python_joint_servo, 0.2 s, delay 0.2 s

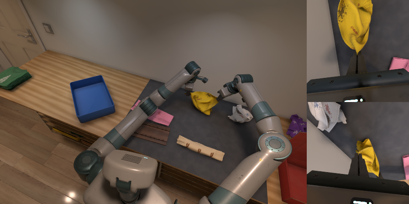R joints 118 25 -109 64 -65 71 -16, 810 -162 1066, 32 24 -92, -77 63 -11, 2. L joints 86 -4 -35 52 36 -116 -44, 800 38 1018, 24 0 -97, -95 -22 -24, 3. Torso joints 570. Base. Camera -41 -122 1820, 60 30 -74, 49 -87 3
right.servo_j([2.053, 0.436, -1.906, 1.109, -1.129, 1.247, -0.287])
right.gripper.move(0.002)
left.servo_j([1.507, -0.063, -0.612, 0.914, 0.629, -2.027, -0.766])
left.gripper.move(0.003)
torso.move(0.570)
base.move(0.000, 0.000, 0.000)

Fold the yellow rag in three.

right.servo_j([2.139, 0.537, -1.886, 1.215, -1.179, 1.234, -0.544])
right.gripper.move(0.000)
left.servo_j([1.612, -0.013, -0.738, 1.038, 0.769, -1.984, -0.779])
left.gripper.move(0.000)
torso.move(0.571)
base.move(0.000, 0.000, -0.001)
